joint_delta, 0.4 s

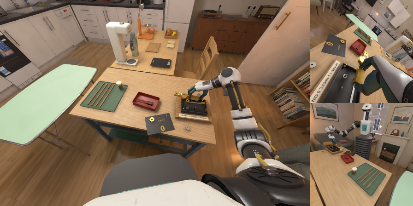R joints 27 42 92 81 -93 -55, 492 -350 903, 4 10 -99, 41 91 11, 44, tips 14 18 124, 23 77 125, 6 77 126, -10 42 56, -22 42 51. Torso joints 331. Base. Head -9 50. Camera 91 -17 1424, 60 -9 -80, -15 -99 0

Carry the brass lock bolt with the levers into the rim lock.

R468604430618502375485t504537488i499480496m500480493r500500500l500500500 B500500500
